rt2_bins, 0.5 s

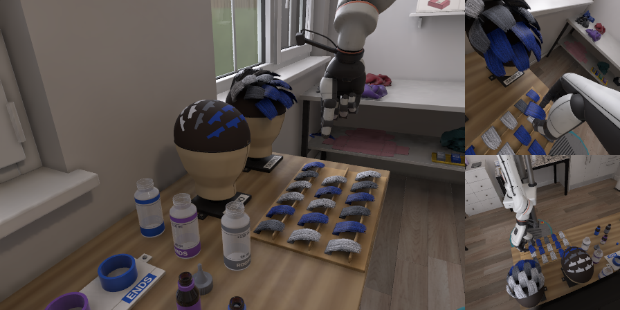R 630 146 161, -8 31 -95, 50 -81 -30, 17, tips 21 39 176, 22 93 178, 9 63 90, -14 59 81, -31 59 73. Base. Camera 222 884 449, 66 -64 -39, -71 -71 -4

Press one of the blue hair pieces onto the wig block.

0 156 174 166 184 96 149 249 128 128 128 128 128 128 128 128 128 128 129 127 128 128 128 128 128 128
